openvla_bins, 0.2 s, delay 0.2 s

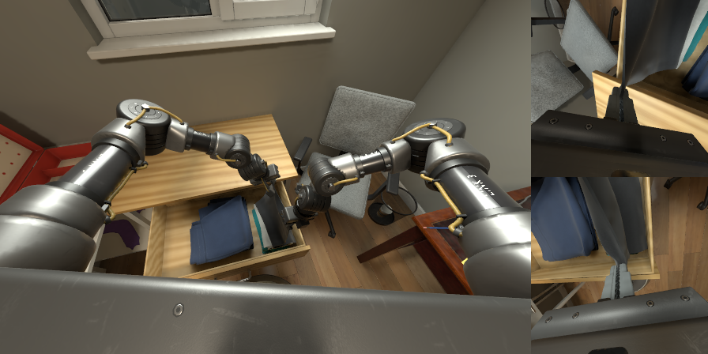R 91 176 673, -23 55 80, 94 -9 33, 4. L 30 13 768, 37 21 91, -90 32 29, 3. Base. Head 3 54. Camera 890, 0 -58 -81

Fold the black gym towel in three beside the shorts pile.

122 126 119 128 124 127 0 121 127 121 126 128 128 0 128 128 128 128 128
